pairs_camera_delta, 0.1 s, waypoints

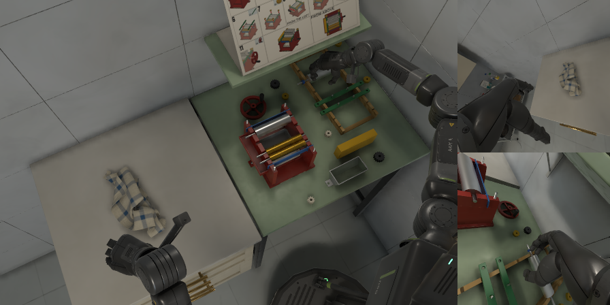R 336 -261 1443, 1 40 92, -91 -37 18, 42, tips 15 18 124, 24 76 125, 6 75 126, -10 41 65, -22 40 59. L -201 237 935, 3 42 91, 89 40 -22, 96, tips 15 12 123, 21 -106 124, 4 -106 125, -13 -107 122, -28 -104 102. Base. Camera 1329, -3 -42 -91

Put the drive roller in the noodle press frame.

R: position x=+8 y=-19 z=+18 rotation rx=+1.9 ry=+2.3 rz=+9.6 grip=+1 thumb thumb_x=+0 thumb_y=+0 thumb_z=+0 index index_x=+0 index_y=+1 index_z=+0 middle middle_x=+1 middle_y=+0 middle_z=-1 ring ring_x=+0 ring_y=+0 ring_z=+0 little little_x=+0 little_y=+0 little_z=+0 | L: position x=-1 y=+0 z=+0 rotation rx=+0.1 ry=+0.0 rz=+0.0 | base forward=+0 left=+0 turn_left=+0.0
